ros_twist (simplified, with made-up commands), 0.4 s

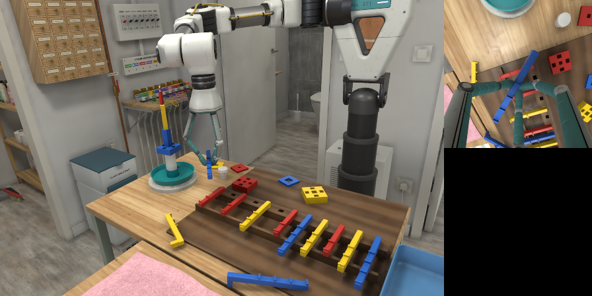R 580 -239 996, 0 0 -100, -65 76 0, 4, tips 0 -15 198, 5 4 197, -3 4 199. Base. Camera 1140 267 1339, -71 -59 -38, -61 79 -7

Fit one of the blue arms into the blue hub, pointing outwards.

twist: {linear: {x: -0.096, y: -0.162, z: 0.046}, angular: {x: 0.00, y: -0.03, z: 1.31}}
gripper: {position: 0.032}
thumb: {thumb_x: 0.000, thumb_y: 0.000, thumb_z: 0.000}
index: {index_x: 0.003, index_y: -0.002, index_z: 0.001}
middle: {middle_x: -0.002, middle_y: -0.003, middle_z: 0.000}
cmd_vel: {linear: {x: 0.000, y: 0.000}, angular: {z: 0.000}}
